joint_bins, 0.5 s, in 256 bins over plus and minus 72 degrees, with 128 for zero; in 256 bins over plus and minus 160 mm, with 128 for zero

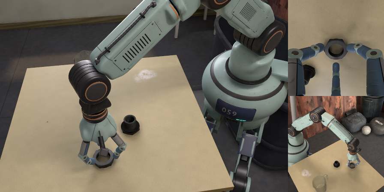R joints 31 36 78 7 57 44, 486 -300 813, -1 0 -100, 21 -98 0, 56, tips 0 -38 146, 30 18 146, -30 18 146. Torso joints 145. Camera 848 2 1429, -67 -32 -67, -43 90 -1

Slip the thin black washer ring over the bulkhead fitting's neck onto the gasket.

128 130 129 128 126 128 118 128 128 128 127 127 128 129 127 128 128
